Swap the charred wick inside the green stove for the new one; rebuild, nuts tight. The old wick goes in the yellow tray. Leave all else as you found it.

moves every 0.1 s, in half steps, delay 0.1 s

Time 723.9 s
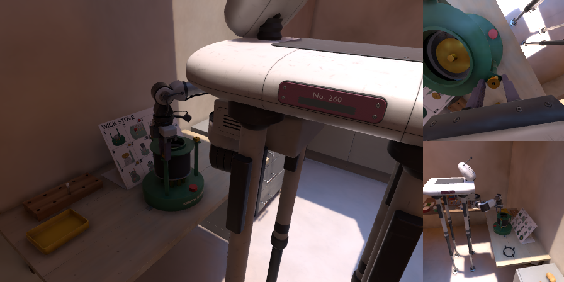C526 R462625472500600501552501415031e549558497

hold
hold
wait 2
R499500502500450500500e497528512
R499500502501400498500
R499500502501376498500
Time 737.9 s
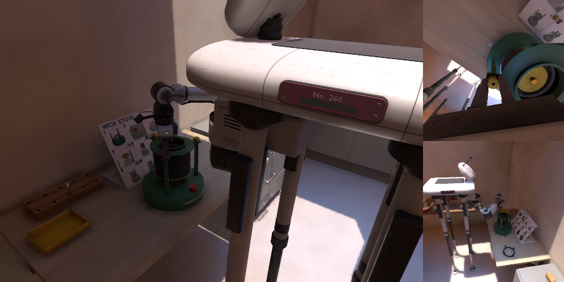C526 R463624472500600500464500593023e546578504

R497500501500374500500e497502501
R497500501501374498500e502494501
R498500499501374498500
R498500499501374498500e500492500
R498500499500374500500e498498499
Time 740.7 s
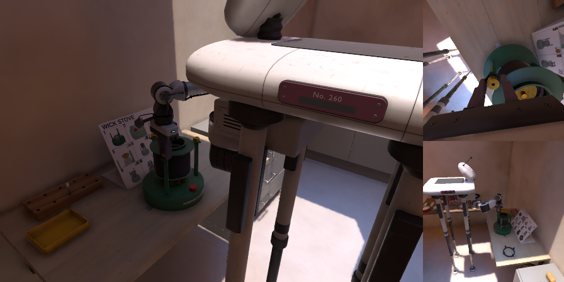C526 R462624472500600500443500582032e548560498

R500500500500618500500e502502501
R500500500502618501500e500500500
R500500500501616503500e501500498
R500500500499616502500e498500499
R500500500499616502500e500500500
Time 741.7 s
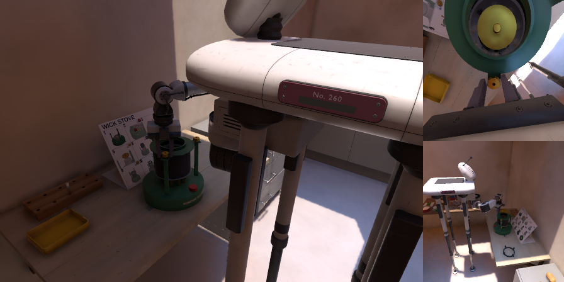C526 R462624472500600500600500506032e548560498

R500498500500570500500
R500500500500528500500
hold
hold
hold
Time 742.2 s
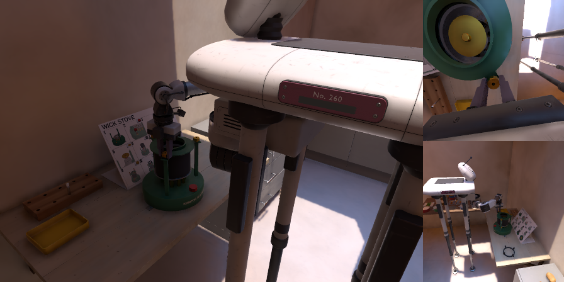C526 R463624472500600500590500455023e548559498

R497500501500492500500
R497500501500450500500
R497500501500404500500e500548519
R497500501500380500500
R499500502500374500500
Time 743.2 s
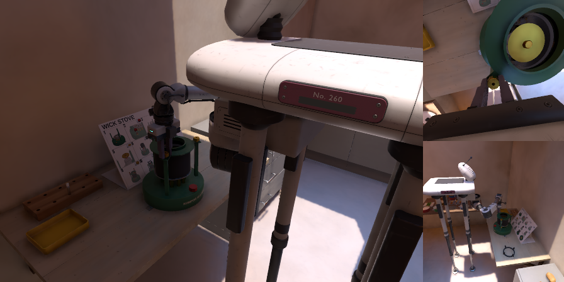C526 R463624472500600500554500584023e546577504

R499500502501374498500e497500501
R499500502501374498500e500496500
R497500501501374498500
R497500501501374498500e499496502
R497500501500374500500e500498500
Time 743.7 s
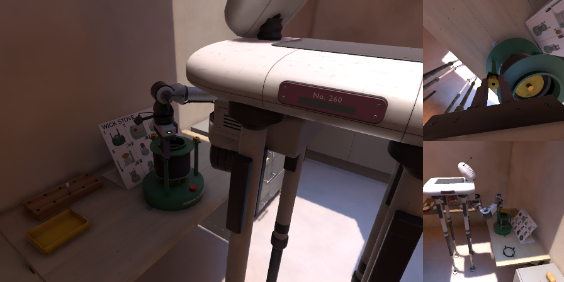C526 R463624472500600500447500585023e545579504

R497500501500374500500e504488498
R499500502501374498500e500496500
R499500502500374500500e498500499
R497500501501374498500e499498502
R497500501501376498500e495506504
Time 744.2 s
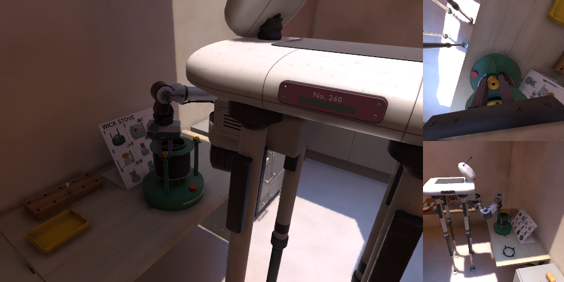C526 R463624472500600500401500489023e546578504

R497500501501376498500e502494501
R499500502501374498500
R499500502501382498510
R499500502501424498509
hold
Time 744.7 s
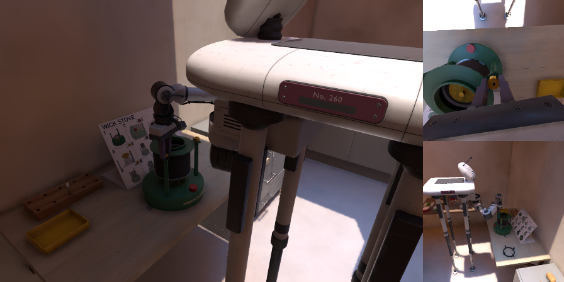C526 R463624472500600500465500406023e545581505

hold
hold
R500500500500500500500
hold
hold
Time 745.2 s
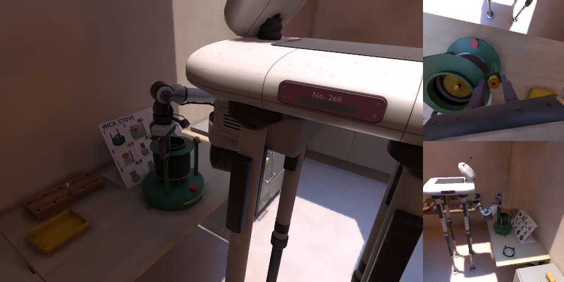C526 R462624472500600500477500403032e544583505

hold
R500500500500548500500e506472494
R500500500500598500500
R500500500500622500500
R500500500500622500500
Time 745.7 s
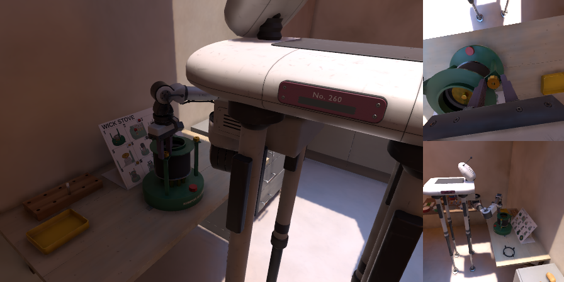C526 R462624472500600500438500422032e546578504

R500500500499622502500
R500500500499624502500
R500500500502624501500
R500500500502622501500
R501500498499622502500e507464485
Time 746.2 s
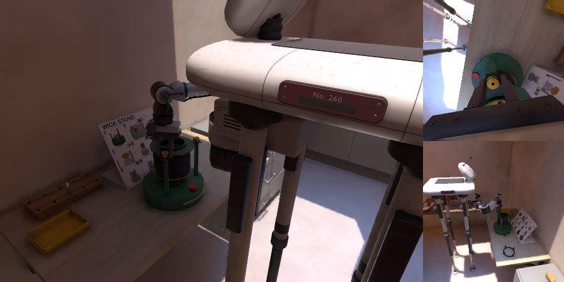C526 R462624472500600501402500521032e548565500

R500500500499624502500e504484493
R500500500499624502500e502494497
R498500499499622502500e501498498
R500500500500622500500e500498500
R500500500500624500500e500498500
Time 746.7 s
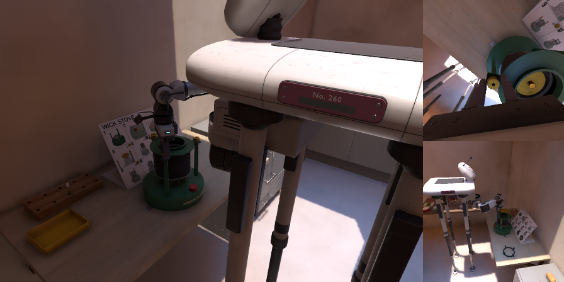C526 R462624472500600500476500597032e549560498

R500500500502624501500e501506503
R500500500502622501500e500498500
R500500500499622502500e500502500
R500500500499624502500e501496498
R500500500500624500500e498508503
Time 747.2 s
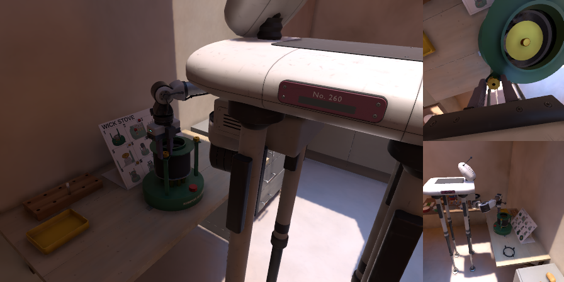C526 R462624472500600500576500565032e548560498

R500500500500622500500e497494498
R500500500500622500500e499502502
R500498500500624500500e500488496
R500500500499624502500e503484492
R500500500502614501468e500490496
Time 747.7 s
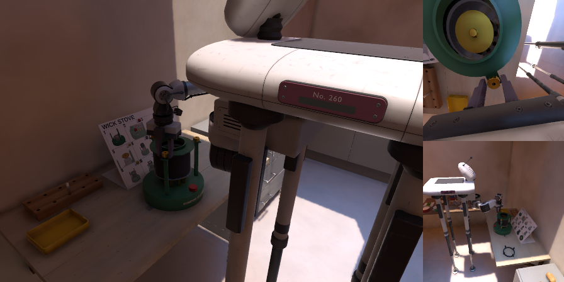C526 R462624472500600500592500460032e548560498

R500500500500574500500
hold
hold
R499500502502500501500
hold
hold
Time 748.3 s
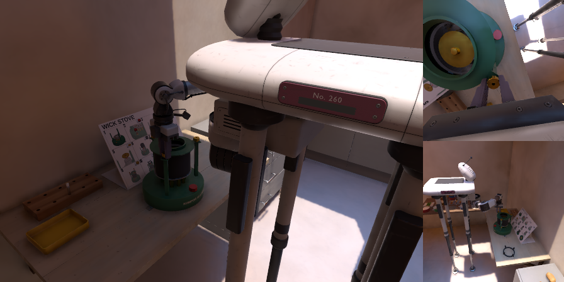C526 R462624472500600500566500425024e548558497

hold
R499500502500450500500
R499500502500402500500
R499500502500380500500e495558523
R498500499500378500500
R498500499500378500500
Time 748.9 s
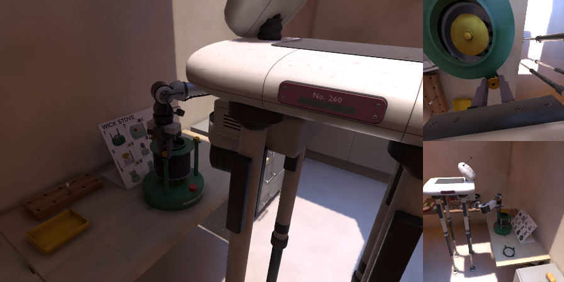C526 R463624472500600500595500470023e548565500

R498500499500378500500
R500500500501376498500e489550514
R500500500501376498500
R500500500501378498500e494520506
R498500499501378498500e496502502
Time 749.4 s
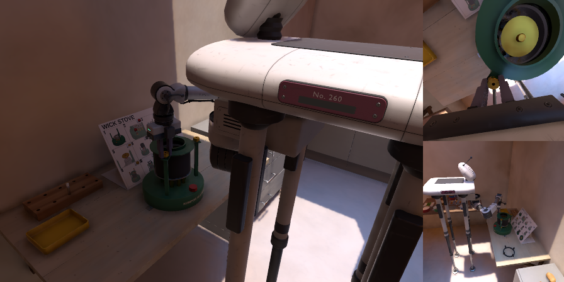C526 R462624472500600500570500572023e546578504

R500500500501378498500e497500501
R499500502501378498500e500496500
R500500500501380498500e499502502
R499500502501380498500e500494500
R499500502501378498500e494502501
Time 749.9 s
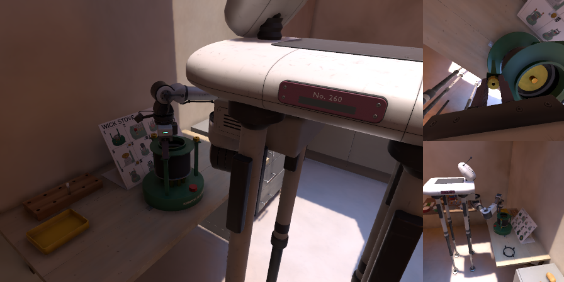C526 R462624472500600500468500595023e546579504

R499500502500378500500e499492497
R499500502500378500500e501496498
R499500502501378498500e500492500
R499500502501378498500e497498501
R499500502501380498500e494502501
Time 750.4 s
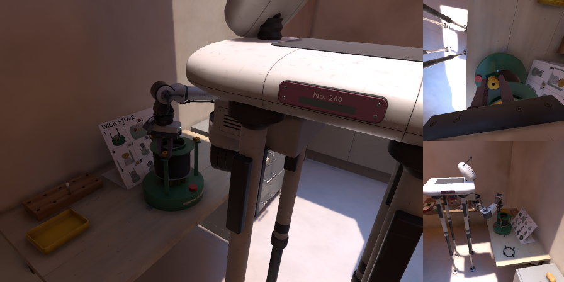C526 R463624472500600500401500515023e546578504

R499500502501380498500e496496500
R499500502501378498500
R499500502501378498500e497496501
R498500499501378498500e497494501
R500500500500378500500
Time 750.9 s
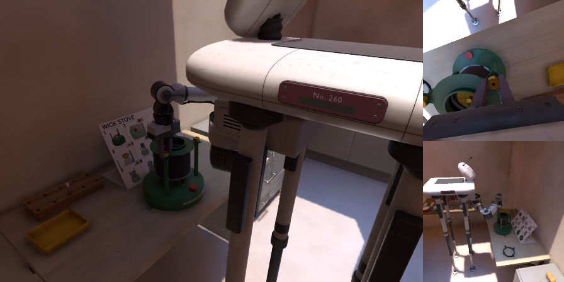C526 R462624472500600500442500419023e545579504

R499500502500386500500
R499496502500428500500
R498494499500472500500
hold
hold
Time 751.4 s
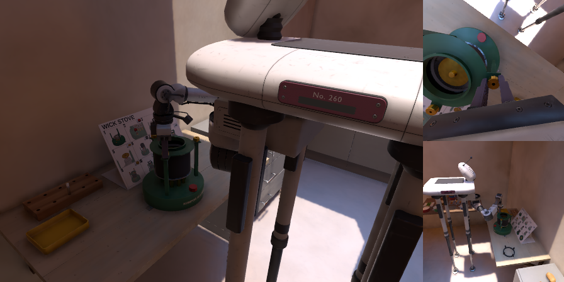C526 R462623472500600500514500401023e544584505

hold
R499482502
R500466507502504501500
R507464530502514501500
R515472557500530500500e540472483
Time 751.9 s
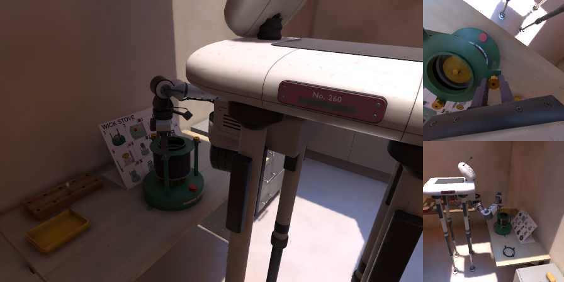C526 R462619473500600501512501401023e544581505

R520480580500560500500e555442469
R522486588500588500500e556436465
R520492587500602500500
R520496584502604501500
R518498583502604501500
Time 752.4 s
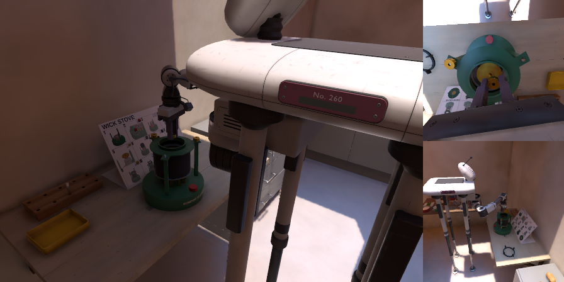C526 R467615494500600500447500415023e556570498

R519498581502604501500
R519496581502604501500
R519498581502604501500
R519498581499604502500e503490495
R519498581501606503500e499492497
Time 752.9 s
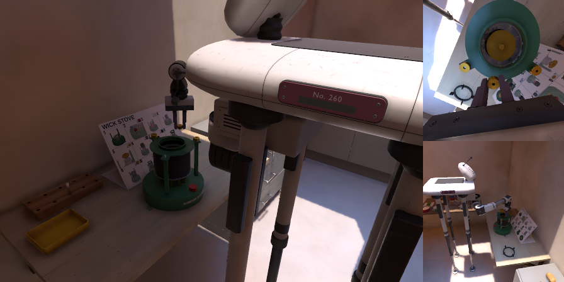C526 R472614515500600500400500494023e559564495

R519500581502606501500
R519500581502604501500
R516504575500598500500
R516516565500594500500
R510540547502594501500
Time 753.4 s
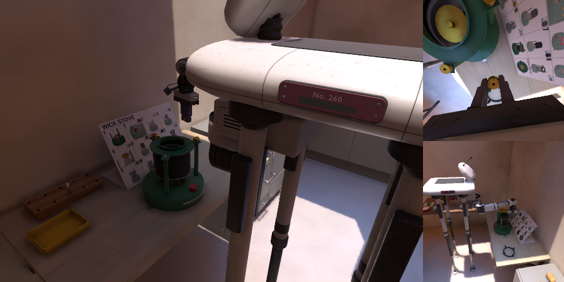C526 R477615536500600500435500576023e558561495

R508564531502598501500
R504578519502602501500
R503582514500606500500
R502582508500606500500
R501582506501604503500
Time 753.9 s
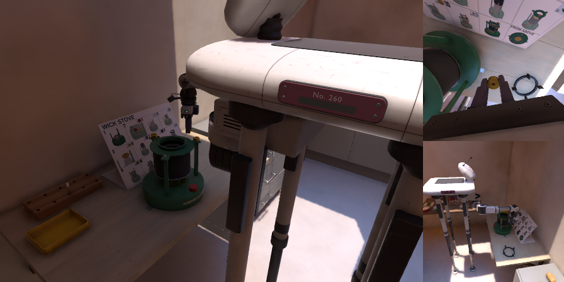C526 R479633543501600500521500598023e556564496

R501582506502604501500
R501582506502606501500
R501582503499606502500
R501584503501606503500
R501592503502602501500
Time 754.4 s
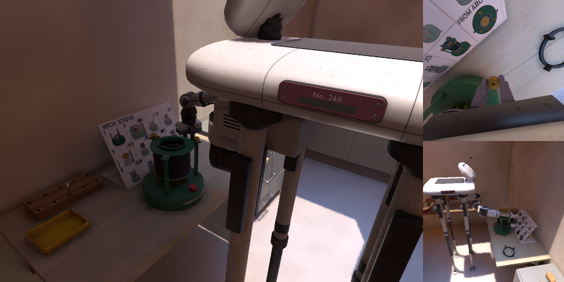C526 R479655544500600500592500539023e553569499

R501598503500594500500
R499594502500564500500
R502582501500532500500
R500558500
R500534500
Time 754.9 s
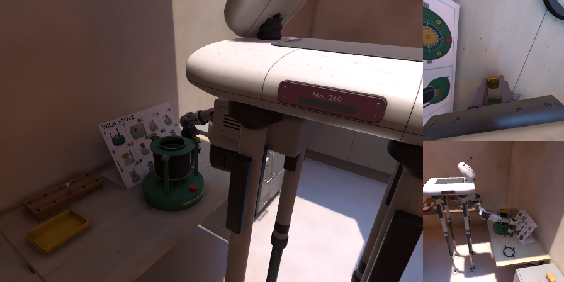C526 R479679544500600500598500482023e549579503

R500514500
R500504500
hold
hold
R500498500500500500513
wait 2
R500500500
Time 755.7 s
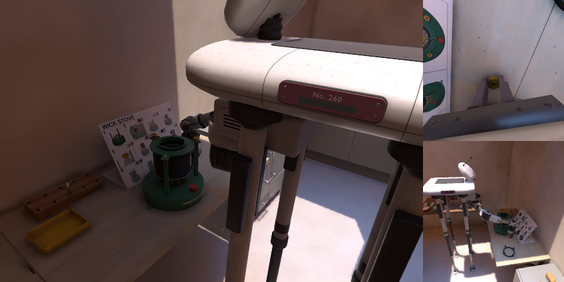C526 R479682544500600500598500482023e549582503

hold
hold
R500498500
R500482500
R500460500500502500500
R501434498500510500500
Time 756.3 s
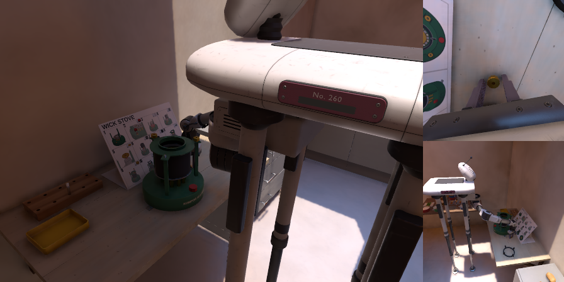C526 R479680544500600500598500482036e549581503

R500414496500524500500
R503392492500544500500
R503382488499558502500
R506378480499566502500e522432469
R508380469500568500500e534466472
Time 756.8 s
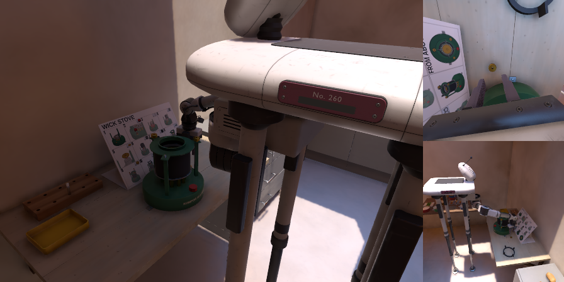C526 R479656543500600501589500455036e552566499

R510384459500568500500e544486471
R512388451499568502500e544492471
R517396437497568501500e546494470
R521406426498568499500e544502471
R526424412498568499500e546488461
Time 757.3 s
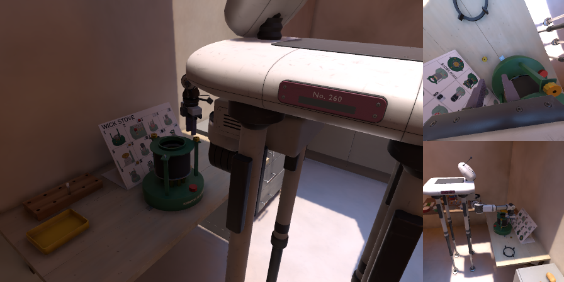C526 R482626532500600501546501411036e563560491

R527442403499562502500
R525466409499546502500e542478453
R519490426498526499500e534512477
R511512457497512501500e522530495
R504524483
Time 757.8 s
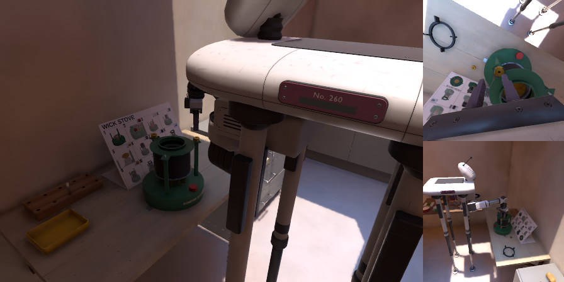C526 R489613509500600501502501400036e574557480

R500518496
hold
hold
hold
hold
R499522502
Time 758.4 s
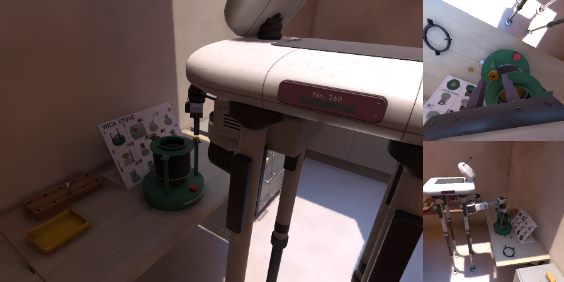C526 R489616507500600500500500400036e576560481

R499542502
R499544502
R499534502
R500518500
R500506500
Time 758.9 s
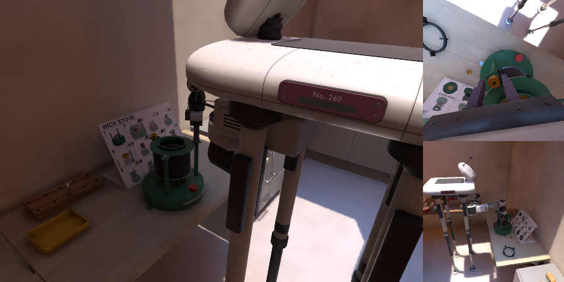C526 R489624508500600500500500400036e576563482

hold
R500500500500500500464
hold
hold
hold
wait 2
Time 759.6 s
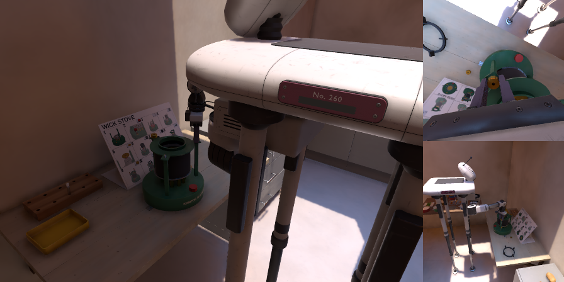C526 R489625507500600500500500400024e576563482

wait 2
R499500502501450498500
R499500502501400498500e501536513
R499500502501378498500
R499500502500376500500
R499500502500376500500
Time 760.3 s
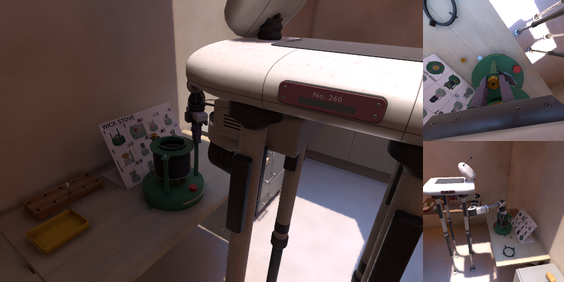C526 R489625507500600500553500415024e576568484

R499500502501376498500
R499500502501376498500e497540512
R499500502501376498500
R499500502499376497500
R499500502501376498500e500496500
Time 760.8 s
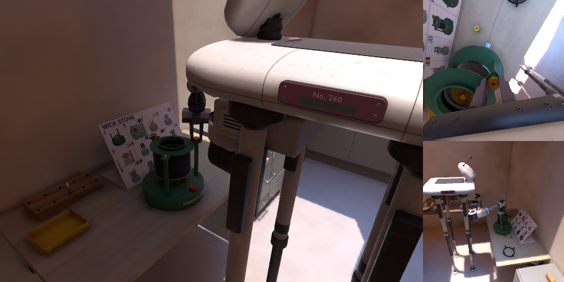C526 R489625507500600500599500511024e576578487

R501500503501376498500
R502500501501376498500
R501500503501376498500e501494498
R501500503501376498500
R501500503501376498500e499504502
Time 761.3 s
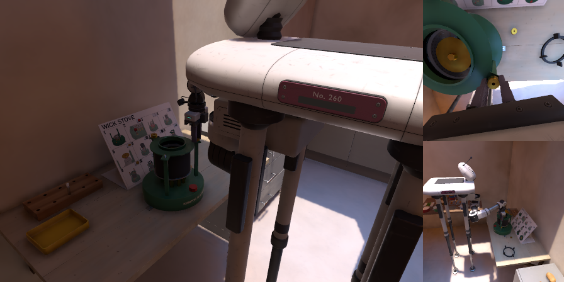C526 R489625507500600500534500594024e576579487

R501500503501376498500e502488497
R501500503501378498500
R501500503501378498500
R501500503500376500500e501496498
R501500503500376500500e500482496
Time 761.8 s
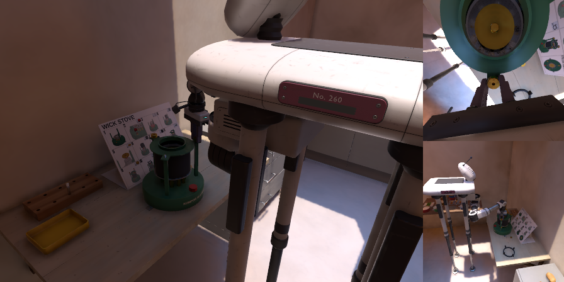C526 R489625507500600500431500572024e576580487

R501500503501376498500
R501500503501376498500e496502502
R501500503501376498500e501492498
R501500503501378498500
R501500503501378498500
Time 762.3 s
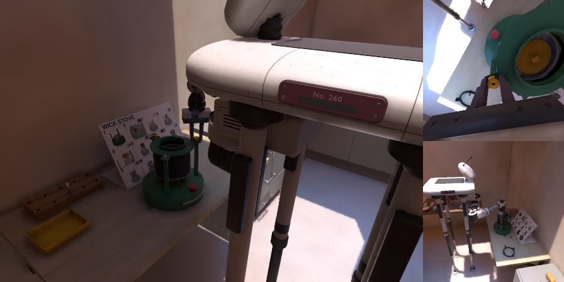C526 R489624507500600500405500469024e576579487

R501500503501384498510
R501500503501426498508
R501500503501472498500
hold
hold
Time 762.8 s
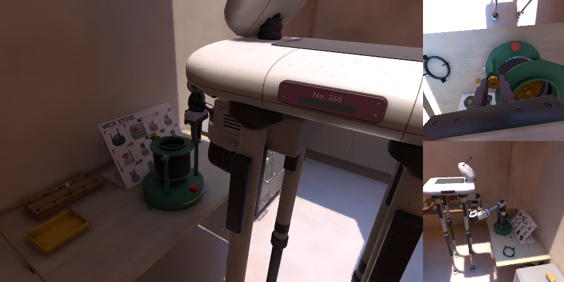C526 R489624507500600500454500411030e575583488

hold
hold
hold
R500500500500550500500
R498500499502600501500
R500500500501622503500
